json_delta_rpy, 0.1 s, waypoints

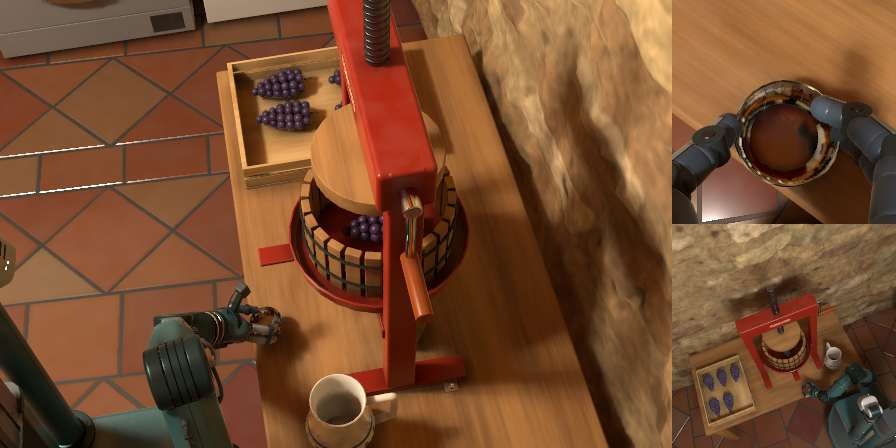R 299 315 596, 64 37 -67, 59 -80 11, 43, tips 0 -31 122, 10 21 122, -10 33 123. Camera 347 -553 2137, 6 56 -82, 98 -17 -4

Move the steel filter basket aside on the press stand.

{"arm": {"position": {"x": 3.6, "y": -15.0, "z": 1.0}, "rotation": {"roll": -0.3, "pitch": -0.2, "yaw": -0.5}, "grip": 0.29, "thumb": {"thumb_x": 0.0, "thumb_y": 8.1, "thumb_z": -1.3}, "index": {"index_x": 0.0, "index_y": 1.3, "index_z": -0.1}, "middle": {"middle_x": 0.0, "middle_y": -12.3, "middle_z": -2.0}}}
